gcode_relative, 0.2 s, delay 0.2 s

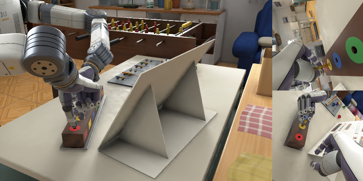R 479 -421 135, 1 0 -100, 25 97 0, 10, tips 15 29 124, 15 64 125, 6 43 74, -10 40 66, -22 39 60. L 436 -271 82, 29 -77 -57, 94 35 1, 0, tips 15 -36 125, 16 -55 126, 6 -44 68, -10 -41 60, -21 -40 54. Base. Camera 651 -969 448, -5 92 -40, 100 5 0

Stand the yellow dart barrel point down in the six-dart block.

T1 G91 G1 X0.0 Y0.0 Z0.0 A0.0 B0.0 C0.0 S9.4
T2 G91 G1 X-1.2 Y0.5 Z-6.6
